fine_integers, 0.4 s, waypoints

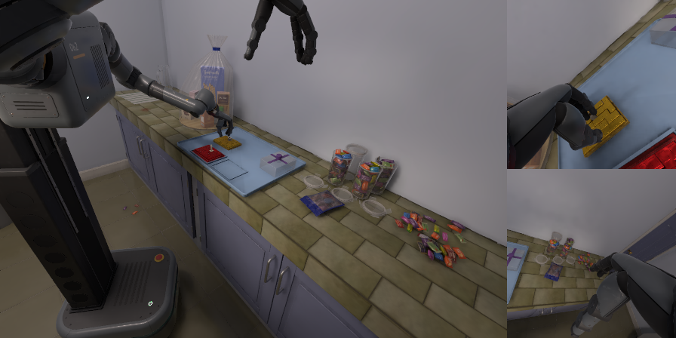R 566 -205 1292, 1 0 -100, 100 0 1, 96, tips 17 -11 123, 29 104 124, 6 105 125, -18 105 121. L 506 414 835, -2 1 -100, -86 -51 1, 28, tips 17 -25 123, 26 -69 124, 6 -70 125, -13 -40 67. Base. Camera 423 -712 1345, 19 82 -54, 98 -17 8
56621,-20465,129160,22165,22187,116,9600,1690,-1100,12250,2887,10415,12412,560,10481,12463,-1778,10475,12113,50643,41381,83470,-27336,15468,300,2798,1726,-2497,12328,2556,-6927,12445,560,-6964,12463,-1312,-4035,6662,0,0,0

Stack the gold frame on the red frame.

56634,-20495,129148,22168,22190,111,9600,1695,-1127,12332,2885,10395,12415,560,10427,12510,-1797,10477,12109,53569,45015,82188,-27190,15631,210,2999,1730,-2350,12356,2544,-7008,12443,560,-6972,12408,-1316,-4068,6682,0,1,0
